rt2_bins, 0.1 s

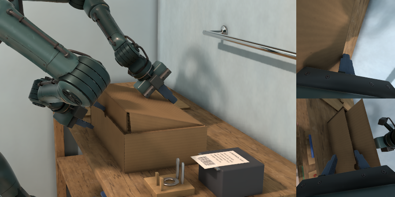R 350 45 89, 71 50 -50, 56 5 83, 54. L 601 91 115, 70 5 -71, 71 6 70, 0. Base. Camera 185 -1273 493, 23 94 -26, 97 -24 0

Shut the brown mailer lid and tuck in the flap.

0 128 128 128 128 128 128 128 128 128 128 128 128 128 255 128 128 128
